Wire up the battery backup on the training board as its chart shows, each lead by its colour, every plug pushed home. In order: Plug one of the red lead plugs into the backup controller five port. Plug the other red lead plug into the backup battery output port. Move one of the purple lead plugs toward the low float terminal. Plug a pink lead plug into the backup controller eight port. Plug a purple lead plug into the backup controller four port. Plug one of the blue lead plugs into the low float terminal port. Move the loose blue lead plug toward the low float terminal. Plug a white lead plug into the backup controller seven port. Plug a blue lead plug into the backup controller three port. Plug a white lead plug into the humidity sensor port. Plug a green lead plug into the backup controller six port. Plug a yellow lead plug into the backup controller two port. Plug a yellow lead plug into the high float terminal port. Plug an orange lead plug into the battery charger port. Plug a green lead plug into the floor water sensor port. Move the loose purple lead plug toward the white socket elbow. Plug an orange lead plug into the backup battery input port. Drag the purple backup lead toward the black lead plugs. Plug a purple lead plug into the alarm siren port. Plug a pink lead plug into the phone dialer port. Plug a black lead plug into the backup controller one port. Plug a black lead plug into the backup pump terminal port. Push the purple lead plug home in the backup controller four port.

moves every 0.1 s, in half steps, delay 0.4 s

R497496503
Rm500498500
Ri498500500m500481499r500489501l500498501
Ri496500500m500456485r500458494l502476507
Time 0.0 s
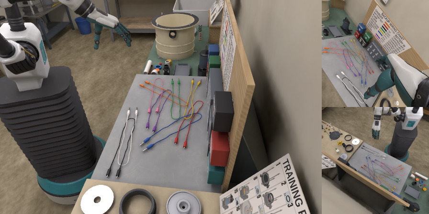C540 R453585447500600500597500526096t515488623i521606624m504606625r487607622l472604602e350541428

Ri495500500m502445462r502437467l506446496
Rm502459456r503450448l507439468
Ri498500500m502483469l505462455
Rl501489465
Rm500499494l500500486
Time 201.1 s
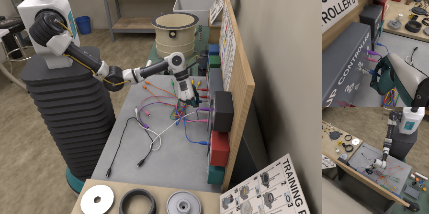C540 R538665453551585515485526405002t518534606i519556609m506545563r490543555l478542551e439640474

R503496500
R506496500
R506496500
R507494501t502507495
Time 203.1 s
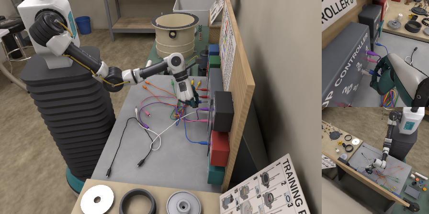C540 R537665452551585515485526405002t518533607i519556609m506545563r490543555l478542551e439640474

R496496502t501511493i503485490
R496494502
hold
hold
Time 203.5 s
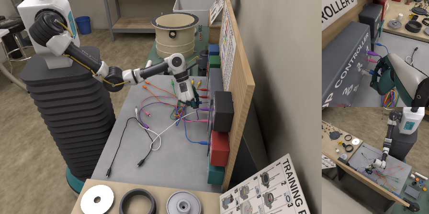C540 R538666452550585515485526405002t518533606i519556609m506545563r490543555l478542551e440640474

hold
hold
R497496503
R492496503t501507496i502488493m500500499
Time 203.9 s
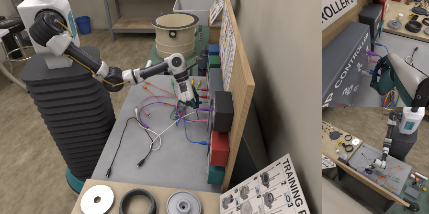C540 R538666452551585515485526405002t518534606i519556609m506545563r490543555l478542551e439640473

R492494503
R495490503
R499486504m500500501
R500488503
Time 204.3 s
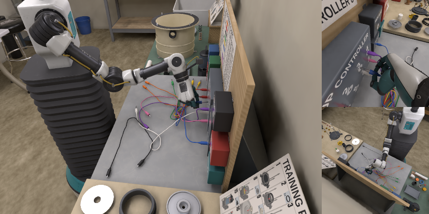C540 R538666452551585515485526405002t518534606i519556609m506545563r490543555l478542551e439640474

R502492501
R504496501
R506496500
R506496500
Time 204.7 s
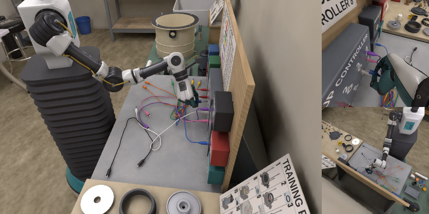C540 R537664452551585515485526405002t518533607i518556609m506545562r490543555l478542551e439640474

R508496499
R508496499
R508496499
hold
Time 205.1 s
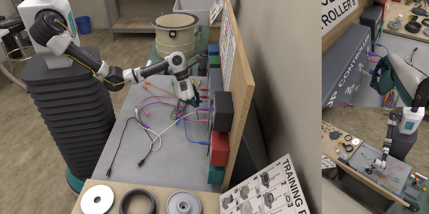C540 R538664452551585515485526405002t518533607i518556609m506545563r490543555l478542551e440639474

R496496502t501509494i503487491
hold
hold
Ri503487492
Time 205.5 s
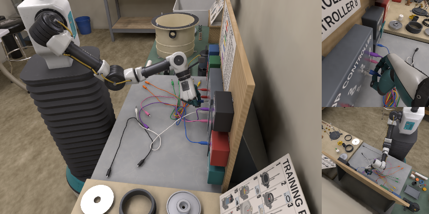C540 R540664452551585515485526405002t517533607i519556609m506545563r490543555l478542551e441638474

hold
hold
R500492500t501507495i503488493
R501486498
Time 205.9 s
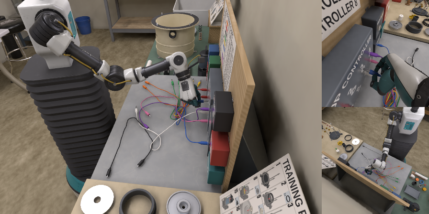C540 R540664452551585515485526405002t517533606i518556609m506545563r490543555l478542551e441638474

R506486500
R510490501
R514494502t501508495i503487492
R518494500t501510494i503485491
R520494502t502512493i504483489
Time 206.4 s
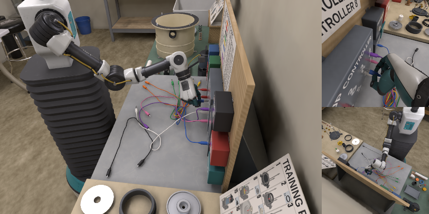C540 R540663452551585515485526405002t518533607i518556609m506545563r490543555l478542551e442638474

R520494502t502514491i504482487
R524494503t503516490i505480486
R527494500t503517489i505478484
R530494499t504517489
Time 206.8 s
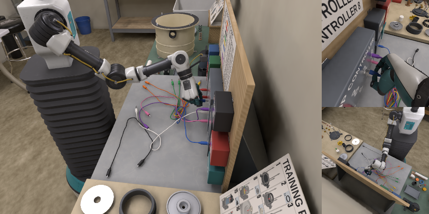C540 R542663451551585515485526405002t517534606i518556609m506545563r490543555l478542551e444636474

R526494501
R519494503
hold
hold
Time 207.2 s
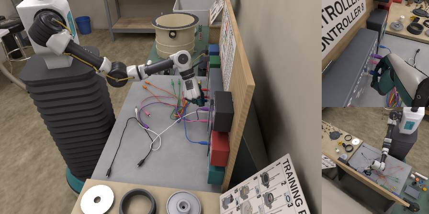C540 R545663451550585515484526405002t516534606i518556609m506545563r490543555l478542551e447632473

R506496502t504513492i504483489
R497496503500500500500t501505498i501493497
R495496503t500499500i500501500
R495496503t500496501i500503500
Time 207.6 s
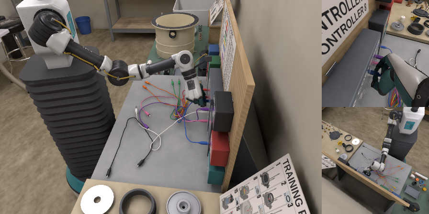C540 R546663451550585515484526405001t515534606i518556609m506545563r490543555l478542551e448632473

R492494503t500494501i500505499
R486490504t499484500i498519498m500499505r500498504l501498503
R472476505499496502500t497479508i497526503m500498507r500499503l501497504
R459466504499492502500t499485505i497519505m500498508r500498507l500499503
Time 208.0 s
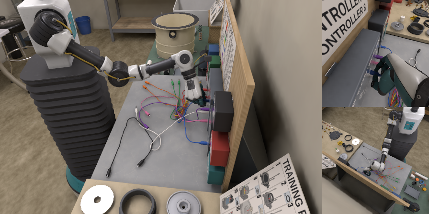C540 R546662451550585515484526405002t515534606i518557610m506545563r490543555l478542551e447633473

R439468500497482503500t500493503i498507504m500500506r500499503l501498503
R423480491495472503500i500500501m500500504r500497504l501498503
R410500485493462505500r500499503l501498503
R402518481493456502500m500500501r500500502l500500502
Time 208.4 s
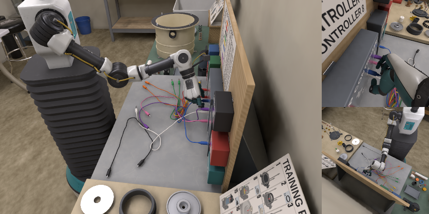C540 R543661451550585515485526405026t514518609i516575610m506544567r490542558l478540553e445635473

R394530481491452498500r500500502
R390532486490450494500r500500502l500501501
R385528495489448491500
R383526503489450488500r500501501l500501501
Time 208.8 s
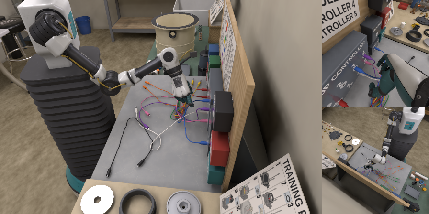C540 R528657449545587521502522403036t514511612i515582613m506543573r490539563l479538557e433645469

R384536510486452488500l500500501
R392546514485456490500
R409556513484462494500
R428558509486468495500
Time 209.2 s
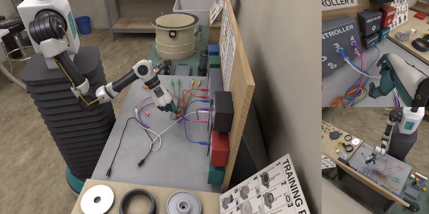C540 R506664446539587529536515408036t514511612i515582613m506543574r490540566l479539559e407656456

R454550507487478497500
R471538506490486499500
R488520505
hold
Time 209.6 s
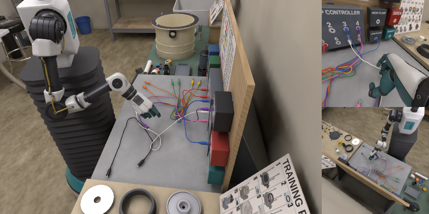C540 R484673448535588532564502423036t514511612i515582613m506543574r490540566l478539560e374656444

hold
hold
hold
hold
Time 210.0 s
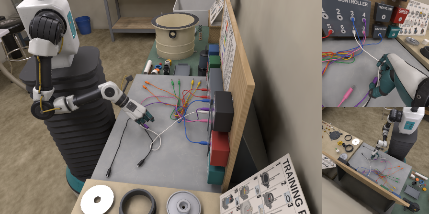C540 R476682449533590530572496431036t514511612i515582613m506543574r490540566l478539560e363653444

R503498503
hold
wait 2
B499499504
B495496514
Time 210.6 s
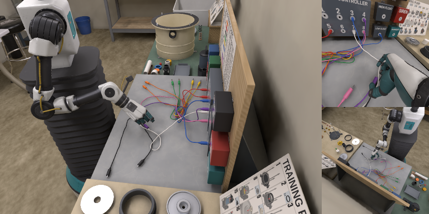C540 R477682449533590530572496431036t514511612i515582613m506543574r490540566l478539560e364653444

B491491530
B486486546
B482481559
B479478568
B478477574
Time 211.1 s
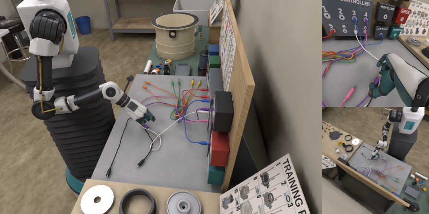C540 R478682451532590530574496433036t514511612i515582613m506543574r490540566l478539560e364653443

R500498503 B478476576
B478477573
B480479567
B483483556
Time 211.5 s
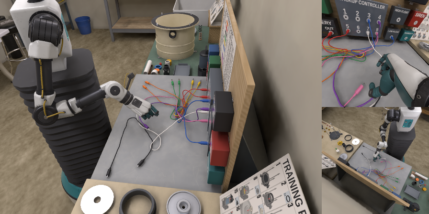C540 R480682459526590536584497446036t514511612i515582613m506543574r490540566l478539560e369653434

B487486545
B492492527
B496496512
hold
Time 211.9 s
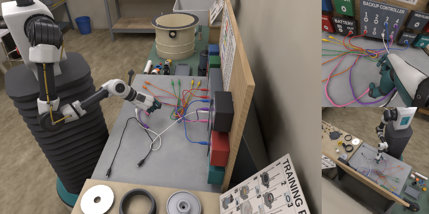C540 R482682471519590540593496464036t514511612i515582613m506543574r490540566l478539560e378653424

hold
hold
hold
R510484485497498492500
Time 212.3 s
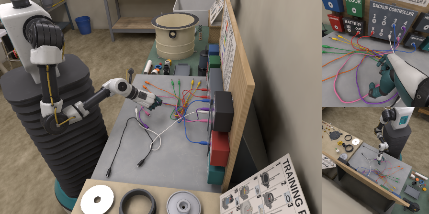C540 R482682475516590541596497471036t514511612i515582613m506543574r490540566l478539560e383653421

R517466472495494482500
R510452474500488473500
R491450486508480473500
R457464497512468489500
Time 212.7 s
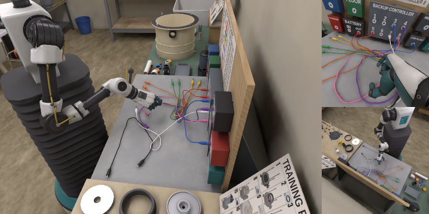C540 R482682475516590541595496471036t514511612i515582613m506543574r490540566l478539560e383653420

R433486500511462509500
R436506491504468520500
R451524481498478520500
R458540479497484519500
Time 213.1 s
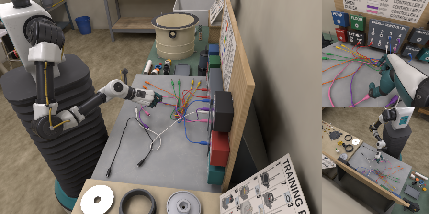C540 R483673470527585545596480481036t514511612i515582613m506543574r490540566l478539560e385645404

R458550484498486517500
R464546498501490511500
R471536509503492508500
R480524517506494502500
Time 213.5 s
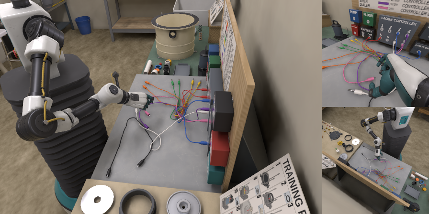C540 R470675467506586550600492500036t514511612i515582613m506543574r490540566l478539560e395621380

R485520517504494501500
R492512512
R496504507502498501500
hold
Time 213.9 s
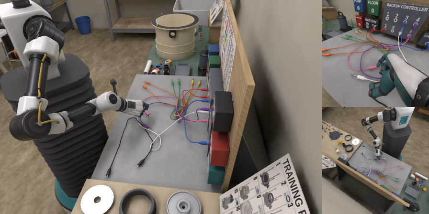C540 R462684466496585552600500507036t514511612i515582613m506543574r490540566l478539560e390621381

R500498503
hold
hold
R501502511500506500500t502506495i501494495
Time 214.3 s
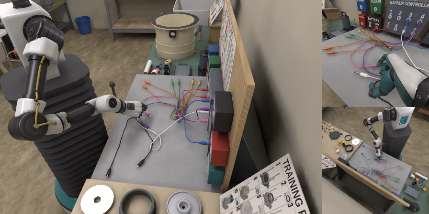C540 R461686468495584554600500509036t514511612i515582613m506543574r490540566l478539560e384626384

R500504521500508500500t502512494i501488494
R499506528498510499500t502511495i501489496
R499510528498508499500t501509498i501491499
R499514526500510500500t501504498i501497498r500500499l500500499
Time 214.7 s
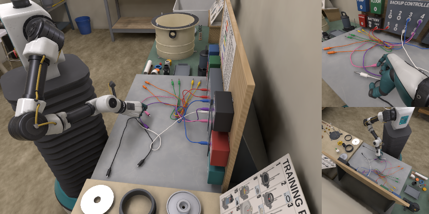C540 R461686467495584553600500509036t515511612i515582613m506543574r490540566l478539560e384626384

R500518524500510500500t500499500i500498500r499500500l501500500
R499518526500510500500t500498500
R497520524500508500500t500500501i500499500
R498524517t501508498i502492497m500500498r500500498l500501499
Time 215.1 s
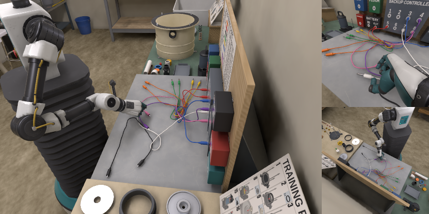C540 R461688472499584554600499503017t517524606i517569608m506543574r490540566l478539560e375636395

R501524508t500503500i500499500m500500501r501500500l500501500
R502522501t500505499i500496499m500500499r501500499l500500499
R500514500t500498501i499504502m500500501r500500501l500500501
Rm500500501
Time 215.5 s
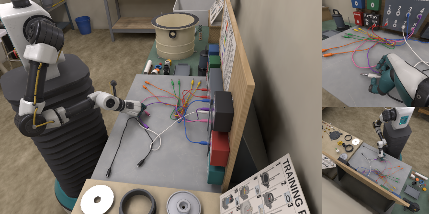C540 R461693477503584554600499496016t517524606i517568607m506543574r490540566l479539559e367644409

R500500503l500500501
hold
hold
hold
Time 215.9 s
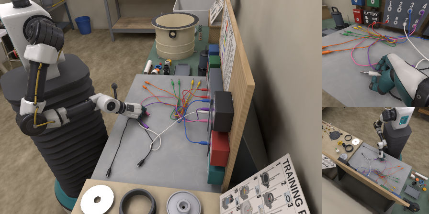C540 R461697477503584554600499496011t517528606i518565607m506543573r490540566l479539559e366645412

hold
Ri500502500
hold
Ri499502500
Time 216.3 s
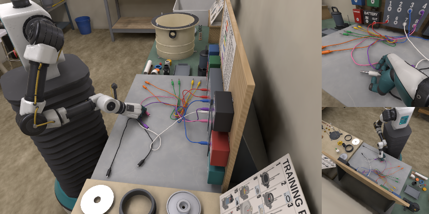C540 R461697477503584554600499496013t517527606i517567608m506543574r490540566l478539560e366645412

Rt500505500i500496500
hold
Ri500495500
Ri500495500
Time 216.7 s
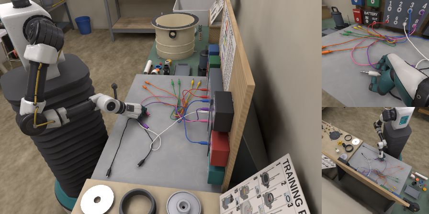C540 R461697477503584554600499496014t517527606i518568607m506543574r490540566l478539560e366645412

Ri500495500
Rt500501500i500495500
Rt500502500i501495500
Rt500503500i501495500
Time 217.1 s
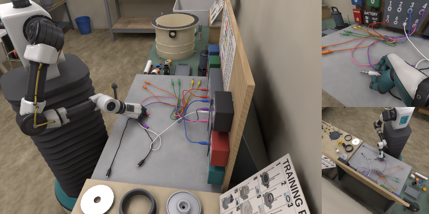C540 R461697477503584554600499496007t517531606i518564608m506543574r490540566l478539560e366645412

Rt500501500i500499500
Rt501507496i501493496m500500499r500500499l501500499
Rt502515492i503486491m500500497r500500497l501500497
Rt502521488i504481487
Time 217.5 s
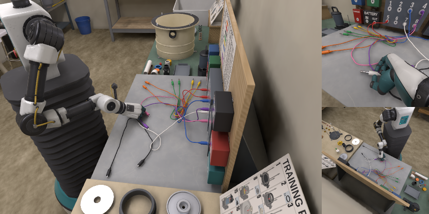C540 R461697477503584554600499496003t517533606i518558608m506543574r490540566l478539560e366645412

Rt502520488m500500497r500500497l501500497
Rt501517490i503483490m500500497r500500497l501500498
Rt500513493i502487493m500500497l500500498
Rt500510495i502490495m500500497r500500497l500500498
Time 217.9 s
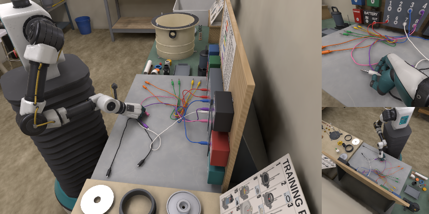C540 R461697477503584554600500496001t518534606i518557608m506543572r490540564l479539558e366645412

Ri499489494m500500497l500500498
Rt501511494i496490494m500500497r500501497l500501498
R500496503
R500490503m500500497r500501498l500501498
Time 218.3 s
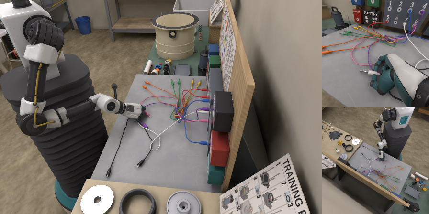C540 R461697477503584554600499496001t518534607i524557609m506543569r490540561l479539555e366645412

R500478503m500501498r500501498
R500468503m500501498l500501499
R500462503m500501499r500501499l500501499
R500462503m500501499r499502499
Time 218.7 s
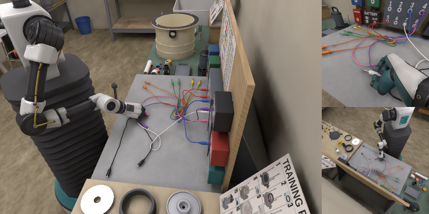C540 R461696477503584554600500496001t517534607i518557609m506543565r490541558l478540553e366645412

R500468503
R500482503
hold
hold
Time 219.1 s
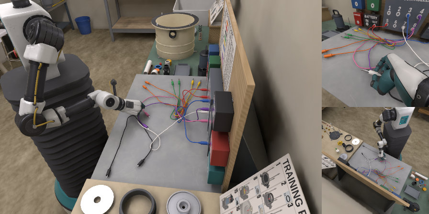C540 R461690477503584554600499496001t517534607i518557609m506545563r490542556l478542551e367644410

hold
hold
R507472498498508496500
R515444492498518490500
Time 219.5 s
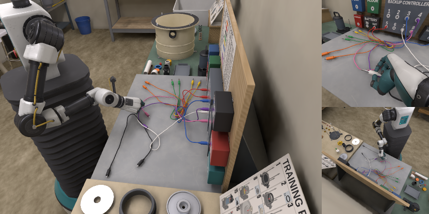C540 R461687477503584554600500496002t517534607i518557609m506545563r490543556l478542551e367643408

R530416478497530482500
R544406465494540476500t502512493i503487492
R560404446490548472500t502515492i503485491
R569410433487552473500t502517490i504483489
